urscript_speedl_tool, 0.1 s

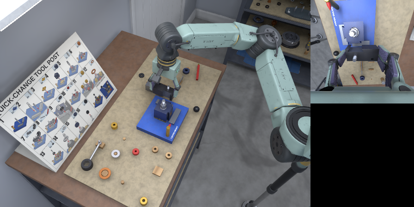R 45 774 643, 0 100 0, -88 -1 48, 80. Base. Camera 906, 1 80 60, 100 -1 0

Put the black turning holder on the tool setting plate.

speedl(in_tool([0.010, -0.003, 0.004, 0.00, 0.00, 0.00]), a=5)
rq_move(104)
set_base([0.000, 0.000, 0.00])
